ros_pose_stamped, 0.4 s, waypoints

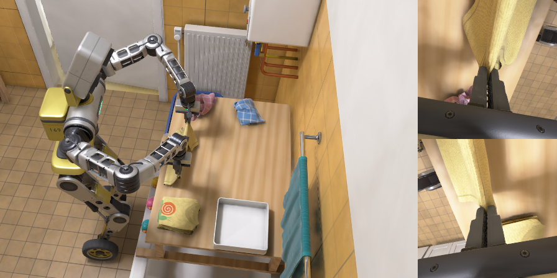R 449 -169 941, 0 0 -100, 99 -11 0, 3. L 479 129 940, 0 1 -100, -99 10 0, 4. Base. Camera 529 -1216 2484, 3 62 -78, 100 1 4
right_pose: {position: {x: 0.4486, y: -0.1689, z: 0.9406}, orientation: {x: -0.744, y: -0.668, z: 0.002, w: 0.001}}
right_gripper: {position: 0.0034}
left_pose: {position: {x: 0.4786, y: 0.1293, z: 0.9401}, orientation: {x: -0.669, y: 0.743, z: 0.002, w: 0.002}}
left_gripper: {position: 0.0038}
base: {forward: 0.0000, left: 0.0000, turn_left: 0.000}

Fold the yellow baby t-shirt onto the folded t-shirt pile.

right_pose: {position: {x: 0.4170, y: -0.1669, z: 0.9614}, orientation: {x: -0.744, y: -0.668, z: 0.003, w: 0.002}}
right_gripper: {position: 0.0016}
left_pose: {position: {x: 0.4476, y: 0.1326, z: 0.9617}, orientation: {x: -0.669, y: 0.743, z: 0.003, w: 0.002}}
left_gripper: {position: 0.0021}
